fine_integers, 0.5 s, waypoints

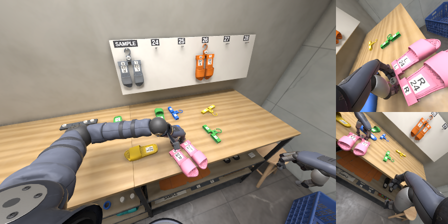R 420 -324 126, 1 2 -100, 82 57 2, 39, tips 15 20 124, 24 73 125, 6 74 125, -10 40 67, -21 39 59. L 490 96 16, 3 3 -100, -81 59 0, 23, tips 15 -26 124, 24 -64 126, 6 -64 125, -10 -40 65, -22 -39 59. Base. Head 19 40. Camera 130 27 542, 73 25 -64, 32 -95 0
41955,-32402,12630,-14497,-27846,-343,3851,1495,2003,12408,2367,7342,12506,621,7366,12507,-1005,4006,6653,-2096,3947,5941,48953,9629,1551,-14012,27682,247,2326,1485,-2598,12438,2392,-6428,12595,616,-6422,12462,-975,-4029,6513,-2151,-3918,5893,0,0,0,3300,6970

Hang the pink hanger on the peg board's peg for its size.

41882,-32428,12567,-14452,-27895,-382,3871,1493,1985,12384,2364,7349,12504,622,7306,12485,-1025,3995,6619,-2092,3961,5878,48901,9659,3523,-14006,27696,317,826,1885,-6198,10938,2162,-4619,11862,580,-4700,11768,-969,-4029,5929,-2090,-3997,5427,5,0,-9,3320,6970
